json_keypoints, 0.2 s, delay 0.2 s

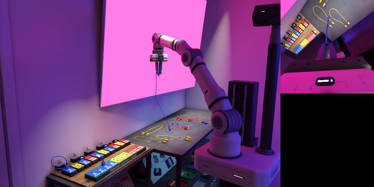R -151 -566 492, 7 9 -99, -88 47 -2, 11. Base. Camera 1232 469 654, -74 -65 -18, -66 75 0
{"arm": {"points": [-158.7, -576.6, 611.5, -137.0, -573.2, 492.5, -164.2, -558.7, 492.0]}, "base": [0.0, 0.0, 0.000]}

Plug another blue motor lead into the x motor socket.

{"arm": {"points": [-158.6, -576.5, 611.6, -141.8, -570.6, 492.5, -159.5, -561.1, 492.2]}, "base": [55.3, 0.7, 0.006]}
